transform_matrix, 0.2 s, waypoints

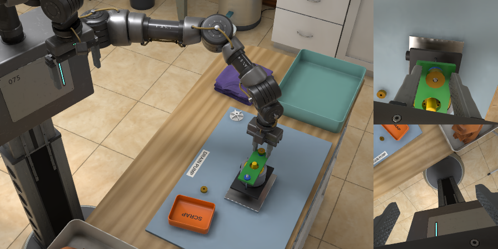R 315 38 1473, 0 0 -100, 0 -100 0, 110. L 573 530 998, 0 0 -100, 98 20 0, 40. Base. Camera 1213 -418 2281, -51 47 -72, 69 73 -1
right matrix: 1.000 0.000 -0.001 0.315 0.000 -1.000 0.000 0.038 -0.001 0.000 -1.000 1.473; gripper: 0.110
left matrix: -0.199 0.980 -0.001 0.573 0.980 0.199 -0.002 0.530 -0.002 -0.002 -1.000 0.998; gripper: 0.040
base: 0.000 0.000 0.000

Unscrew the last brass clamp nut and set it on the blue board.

right matrix: 1.000 0.000 -0.001 0.314 0.000 -1.000 0.000 0.038 -0.001 0.000 -1.000 1.473
left matrix: -0.201 0.979 -0.001 0.573 0.979 0.201 -0.004 0.529 -0.004 -0.001 -1.000 0.998; gripper: 0.000
